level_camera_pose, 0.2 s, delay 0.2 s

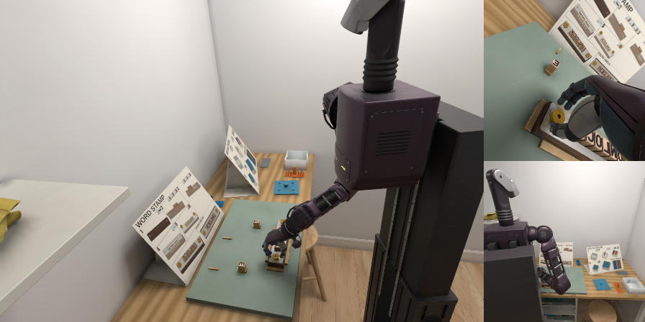R 40 760 737, 0 100 1, -94 0 34, 30, tips 12 18 104, 20 60 105, 5 61 105, -9 35 49, -19 34 45. Base. Camera 835, -5 45 89, 99 11 0
R510690434500600501406500534030t500500500i500500500m500500500r500500500l500500500 B500500500

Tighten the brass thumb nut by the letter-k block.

R510690434500600500415500447030i500501500m501499500r501498505l501499504
